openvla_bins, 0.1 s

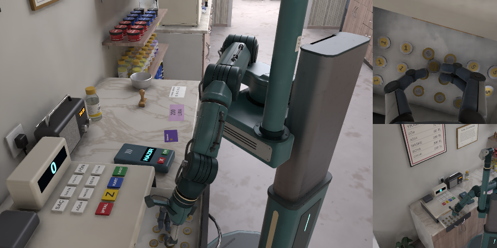R -58 286 790, -39 82 42, -21 -52 82, 21, tips 0 -20 109, 10 16 109, -10 14 109. Camera 707, 0 -84 -54

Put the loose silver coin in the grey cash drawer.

128 128 128 128 128 128 74 128 128 128 128 129 128 128 130 128
